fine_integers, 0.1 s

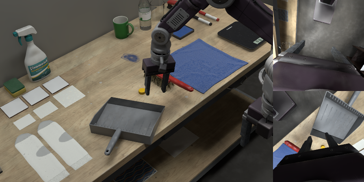R 282 -566 121, 8 -11 -99, 91 -40 12, 55. L 406 -30 310, 0 0 -100, 0 100 0, 110. Camera 993 229 1045, -46 -60 -65, -75 66 -7
28159,-56634,12060,25223,16366,212,5542,40614,-3015,31002,-8,-31400,-5,11000

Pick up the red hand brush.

22795,-57298,11957,24246,18461,-179,5542,40584,-3015,31012,-8,-31420,5,11000
